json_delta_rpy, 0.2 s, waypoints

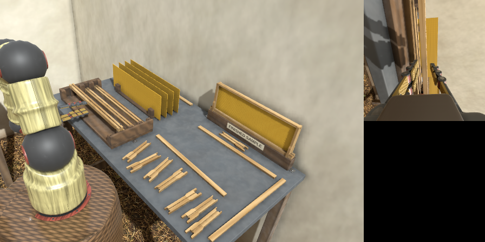R 597 219 82, 80 -59 -9, 7 -5 100, 34. Base. Camera -506 -417 895, 81 11 -58, 19 -98 8

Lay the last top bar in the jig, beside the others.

{"arm": {"position": {"x": 2.2, "y": -2.8, "z": 14.5}, "rotation": {"roll": 7.9, "pitch": 10.5, "yaw": 0.6}}}
